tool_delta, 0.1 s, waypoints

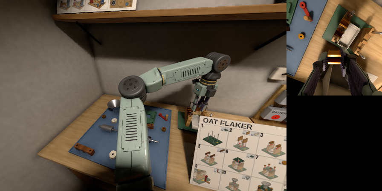R 301 351 406, 0 100 0, 98 0 22, 29. Base. Camera 550, 0 56 83, 100 0 0

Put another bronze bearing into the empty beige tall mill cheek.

R506540497500501519495 B500500500
